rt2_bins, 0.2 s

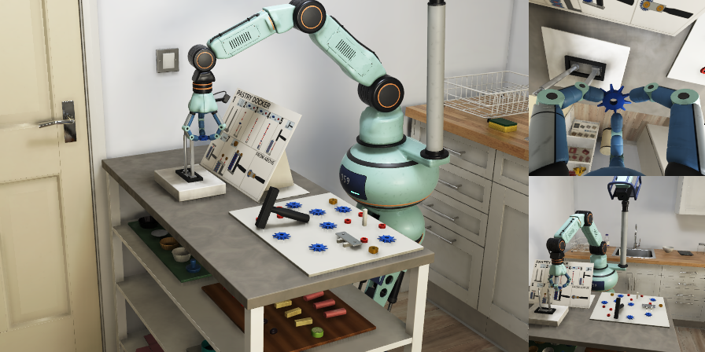R 580 -100 1047, 0 0 -100, 32 95 0, 40, tips 0 -29 133, 24 14 132, -24 14 132. Base. Camera 1498 1942 1717, -46 -82 -33, -88 48 1

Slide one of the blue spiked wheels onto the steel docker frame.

0 136 97 147 129 128 130 210 128 128 128 128 128 128 128 128 128 128 128 128
